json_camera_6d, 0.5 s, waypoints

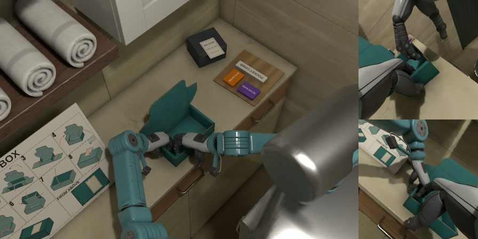R 25 117 1200, -20 55 81, -77 -60 22, 74, tips 15 1 124, 18 86 126, 4 93 125. L -59 115 1266, 6 52 85, -70 63 -33, 7, tips 15 -45 123, 21 -67 125, 5 -67 123. Base. Camera 2010, -4 -53 -84
{"right": {"position": [0.025, 0.117, 1.200], "rotation": [-0.606, 0.581, -0.543, -0.770, -0.600, 0.218], "gripper": 0.074, "thumb": [0.015, 0.001, 0.124], "index": [0.018, 0.086, 0.126], "middle": [0.004, 0.093, 0.125]}, "left": {"position": [-0.059, 0.115, 1.266], "rotation": [0.710, 0.577, -0.404, -0.701, 0.631, -0.332], "gripper": 0.007, "thumb": [0.015, -0.045, 0.123], "index": [0.021, -0.067, 0.125], "middle": [0.005, -0.067, 0.123]}, "base": [0.000, 0.000, 0.000]}

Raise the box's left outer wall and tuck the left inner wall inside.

{"right": {"position": [0.038, 0.072, 1.212], "rotation": [-0.413, 0.726, -0.550, -0.903, -0.403, 0.146], "gripper": 0.076, "thumb": [0.015, 0.001, 0.125], "index": [0.021, 0.092, 0.126], "middle": [0.004, 0.093, 0.125]}, "left": {"position": [-0.060, 0.103, 1.246], "rotation": [0.710, 0.580, -0.400, -0.701, 0.635, -0.325], "gripper": 0.052, "thumb": [0.015, -0.015, 0.124], "index": [0.021, -0.086, 0.126], "middle": [0.004, -0.088, 0.125]}, "base": [0.000, 0.000, 0.000]}
